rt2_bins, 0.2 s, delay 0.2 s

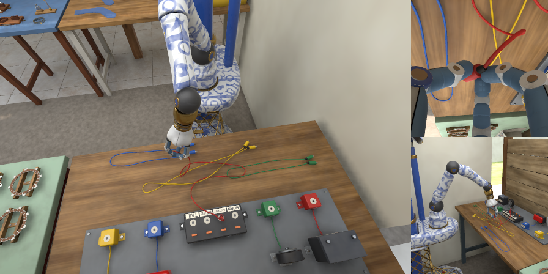R 511 -130 128, 17 -27 -95, 93 -28 24, 6, tips 0 -16 145, 6 7 142, -4 6 144. Base. Camera 836 -33 764, -52 2 -85, 7 100 -2

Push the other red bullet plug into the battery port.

0 130 170 132 144 111 122 203 128 128 128 128 128 128 128 128 128 128 128 128
